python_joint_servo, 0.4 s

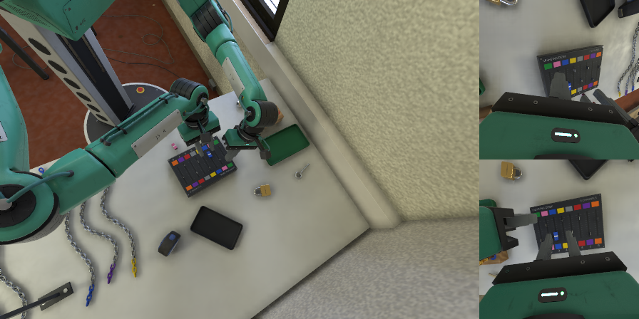R joints 78 44 -99 117 54 -86 -65, 546 -211 116, 31 -20 -93, -60 -80 -2, 28. L joints 56 -12 -52 50 -120 87 -5, 623 -194 86, -20 -39 -90, -75 -53 39, 0. Torso joints 635. Camera 644 -449 768, 2 36 -93, 92 35 15
right.servo_j([1.362, 0.762, -1.726, 2.036, 0.935, -1.506, -1.136])
right.gripper.move(0.028)
left.servo_j([0.981, -0.210, -0.911, 0.879, -2.094, 1.521, -0.079])
left.gripper.move(0.000)
torso.move(0.635)

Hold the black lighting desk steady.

right.servo_j([1.351, 0.722, -1.723, 1.987, 0.973, -1.514, -1.147])
